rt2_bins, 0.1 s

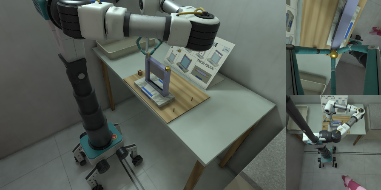R 378 -128 1037, 1 1 -100, -97 25 0, 20, tips 0 -15 167, 15 9 167, -15 8 168. Base. Camera -144 -768 1530, 43 58 -69, 79 -61 -2

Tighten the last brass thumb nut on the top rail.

0 128 127 128 128 128 82 248 128 128 128 128 128 128 128 128 128 128 128 128
